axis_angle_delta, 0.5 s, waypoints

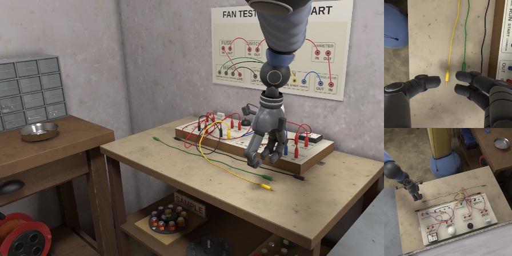R 728 -521 82, 4 12 -99, 99 -15 2, 28, tips 0 -26 159, 15 24 160, -15 24 160. Base. Camera -93 -909 496, 75 58 -32, 60 -80 -4

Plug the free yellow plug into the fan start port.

position: 0.1 -0.6 -3.3; rotation: -0.92 -0.23 -0.30 15.3; gripper: 2.8; thumb: 0.0 0.0 0.0; index: 0.0 0.0 0.0; middle: 0.0 0.1 0.0
base: 0.0 0.0 0.0
